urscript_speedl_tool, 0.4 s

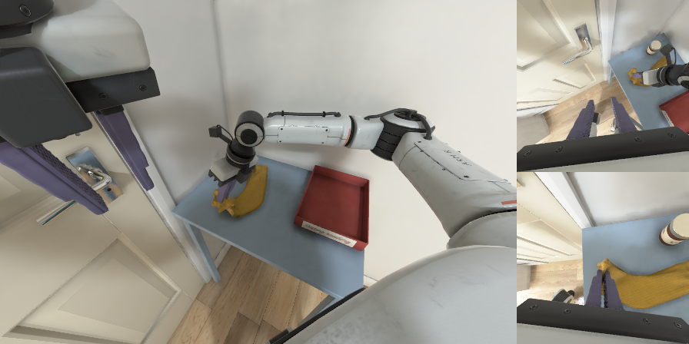R -113 419 349, -37 93 4, 61 21 77, 6. L -164 152 139, -22 95 22, 71 0 71, 40. Base. Head -25 42. Camera 502, 0 67 74, 100 0 0

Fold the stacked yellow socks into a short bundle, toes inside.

speedl(in_tool([-0.011, 0.130, -0.045, 0.60, 0.06, -0.42]), a=5) # right
rq_move(255) # right
speedl(in_tool([0.000, 0.000, 0.000, 0.00, 0.00, 0.00]), a=5) # left
rq_move(175) # left
set_base([0.000, 0.000, 0.000])
set_head([0.00, 0.00])
